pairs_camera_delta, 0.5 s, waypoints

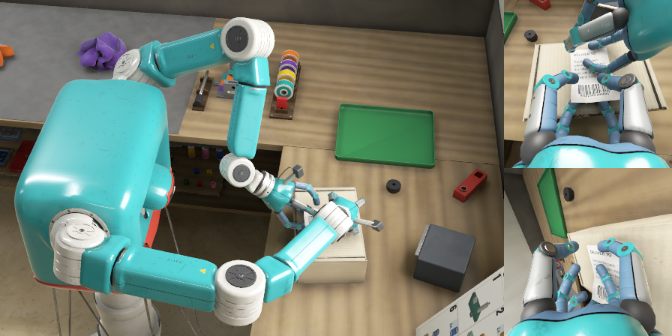R 221 103 1829, 25 -5 97, -80 54 24, 41, tips 0 -27 123, 27 0 123, 0 27 123, -26 0 123. L 136 104 1829, 79 47 38, 38 11 -92, 40, tips 0 27 123, 27 0 123, 0 -27 123, -31 0 123. Base. Camera 1454, -1 -72 -69

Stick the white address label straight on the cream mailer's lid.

R: position x=+0 y=+5 z=+4 rotation rx=-0.2 ry=-0.1 rz=+0.1 grip=+6 thumb thumb_x=+0 thumb_y=+0 thumb_z=+0 index index_x=+9 index_y=+0 index_z=+2 middle middle_x=+0 middle_y=+6 middle_z=+2 ring ring_x=+0 ring_y=+0 ring_z=+0 | L: position x=+2 y=-1 z=-3 rotation rx=-0.1 ry=+0.0 rz=+0.1 grip=-1 thumb thumb_x=+0 thumb_y=+0 thumb_z=+0 index index_x=+1 index_y=+0 index_z=+0 middle middle_x=+0 middle_y=+0 middle_z=+0 ring ring_x=+3 ring_y=+0 ring_z=+1 | base forward=+0 left=+0 turn_left=+0.0
